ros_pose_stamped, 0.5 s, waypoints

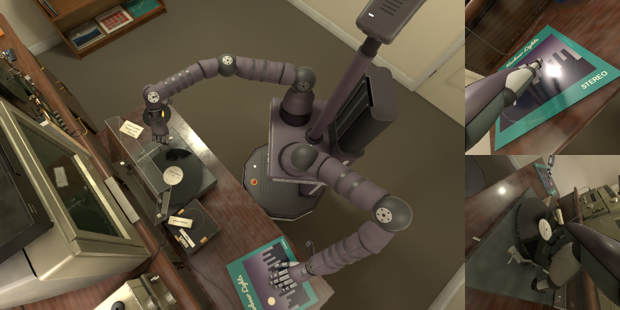R 734 62 156, 30 23 -93, -60 80 0, 15, tips 15 20 122, 16 65 123, 6 35 80, -9 32 70, -23 32 62. L 27 600 1, -7 -5 -100, -86 -50 9, 33, tips 61 -118 82, 27 -159 110, 4 -173 114, -18 -162 111, -42 -136 96. Camera 303 590 1297, 5 -38 -92, -100 -9 -1
right_pose: {position: {x: 0.7344, y: 0.0620, z: 0.1565}, orientation: {x: -0.312, y: 0.931, z: 0.061, w: 0.180}}
right_gripper: {position: 0.0153}
right_thumb: {thumb_x: 0.0154, thumb_y: 0.0196, thumb_z: 0.1215}
right_index: {index_x: 0.0156, index_y: 0.0645, index_z: 0.1225}
right_middle: {middle_x: 0.0063, middle_y: 0.0353, middle_z: 0.0799}
right_ring: {ring_x: -0.0091, ring_y: 0.0317, ring_z: 0.0696}
right_little: {little_x: -0.0226, little_y: 0.0320, little_z: 0.0622}
left_pose: {position: {x: 0.0272, y: 0.6002, z: 0.0014}, orientation: {x: 0.867, y: -0.497, z: -0.021, w: 0.039}}
left_gripper: {position: 0.0328}
left_thumb: {thumb_x: 0.0609, thumb_y: -0.1181, thumb_z: 0.0825}
left_index: {index_x: 0.0269, index_y: -0.1591, index_z: 0.1100}
left_middle: {middle_x: 0.0038, middle_y: -0.1729, middle_z: 0.1137}
left_ring: {ring_x: -0.0182, ring_y: -0.1616, ring_z: 0.1111}
left_little: {little_x: -0.0416, little_y: -0.1362, little_z: 0.0959}

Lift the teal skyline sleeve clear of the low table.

right_pose: {position: {x: 0.7343, y: 0.0627, z: 0.1564}, orientation: {x: -0.312, y: 0.931, z: 0.061, w: 0.180}}
right_gripper: {position: 0.0150}
right_thumb: {thumb_x: 0.0156, thumb_y: 0.0195, thumb_z: 0.1213}
right_index: {index_x: 0.0156, index_y: 0.0645, index_z: 0.1224}
right_middle: {middle_x: 0.0064, middle_y: 0.0354, middle_z: 0.0795}
right_ring: {ring_x: -0.0091, ring_y: 0.0322, ring_z: 0.0696}
right_little: {little_x: -0.0224, little_y: 0.0320, little_z: 0.0618}
left_pose: {position: {x: -0.0015, y: 0.5711, z: -0.0086}, orientation: {x: 0.867, y: -0.497, z: -0.020, w: 0.037}}
left_gripper: {position: 0.0319}
left_thumb: {thumb_x: 0.0611, thumb_y: -0.1184, thumb_z: 0.0825}
left_index: {index_x: 0.0269, index_y: -0.1586, index_z: 0.1105}
left_middle: {middle_x: 0.0038, middle_y: -0.1710, middle_z: 0.1160}
left_ring: {ring_x: -0.0182, ring_y: -0.1627, ring_z: 0.1089}
left_little: {little_x: -0.0417, little_y: -0.1365, little_z: 0.0951}
